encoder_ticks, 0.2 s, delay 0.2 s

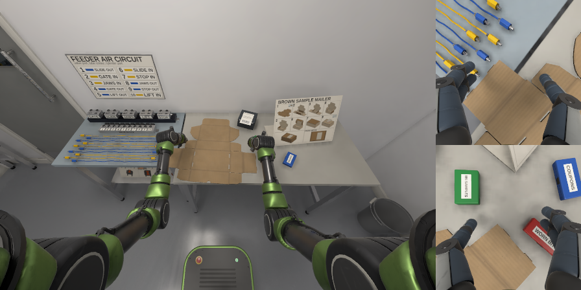R joints 0 17 83 10 -60 117, 681 -259 858, 28 -42 -86, -65 -74 15, 110, tips 0 -64 145, 12 63 147, -12 63 147. L joints 3 22 75 20 -61 103, 719 265 858, 35 35 -87, 52 -84 -13, 110, tips 0 64 146, 12 -63 146, -12 -63 146. Torso joints 646. Base. Head 0 52. Camera 110 0 1645, 61 0 -79, 0 -100 0
2044,2240,2994,2162,1366,3380,110,0,-64,145,12,63,147,-12,63,147,2079,2302,2904,2277,1356,3216,110,0,64,146,12,-63,146,-12,-63,146,646,0,0,2048,2047,2641

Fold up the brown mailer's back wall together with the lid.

2011,2235,2979,2152,1393,3430,110,0,-65,146,12,63,146,-12,63,146,2105,2298,2885,2294,1375,3205,110,0,64,146,12,-63,146,-12,-63,146,646,0,0,2048,2046,2641
